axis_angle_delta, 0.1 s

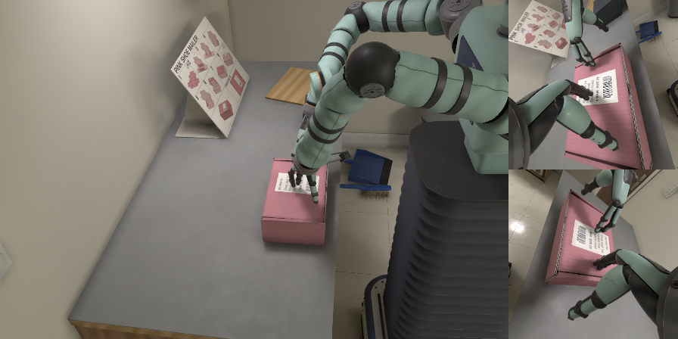R 430 -87 102, -8 -11 -99, 62 78 -14, 81, tips 13 -10 103, 17 88 105, 3 89 105. L 440 83 114, -9 15 -98, -51 84 17, 81, tips 13 10 103, 18 -89 104, 4 -90 105. Base. Camera 418 962 937, 13 -75 -64, -99 -10 -8

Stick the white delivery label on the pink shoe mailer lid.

right position: 0.1 -0.2 -1.0; rotation: -0.63 0.77 -0.09 2.3; thumb: 0.0 0.0 0.1; index: 0.0 0.1 0.0; middle: -0.2 1.1 -0.2
left position: 3.9 0.3 -0.2; rotation: 0.78 0.32 0.54 0.1; thumb: 0.0 0.0 0.0; index: 0.0 0.0 0.0; middle: 0.0 0.0 0.0
base: 0.0 0.0 0.0
